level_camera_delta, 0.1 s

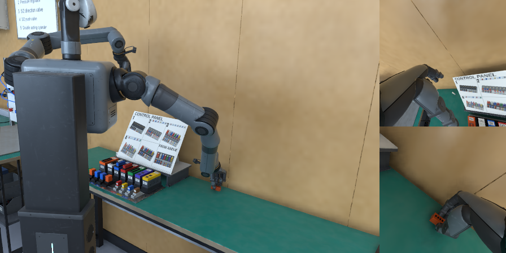R 170 670 1437, 2 100 2, 57 -3 82, 13, tips 17 31 124, 25 61 125, 6 60 125, -13 40 67. L -344 143 1612, 0 100 0, -4 0 -100, 96, tips 17 13 122, 29 -106 123, 6 -107 125, -18 -107 121. Base. Camera 694, 1 24 97, 100 -4 0

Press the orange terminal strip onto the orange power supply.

R500498500500500500487t504531486i499487494m500488493r500500497 L500500500 B500500500
